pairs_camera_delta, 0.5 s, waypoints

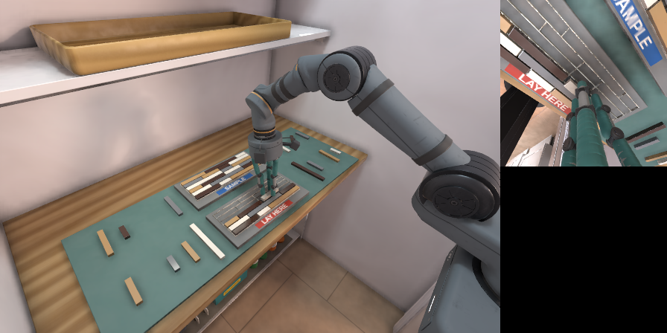R 61 77 824, 9 84 53, -69 -33 65, 24. Camera 612, 4 -79 -61

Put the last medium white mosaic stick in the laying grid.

position x=-2 y=+8 z=+1 rotation rx=-1.1 ry=-0.7 rz=+0.9 grip=-5
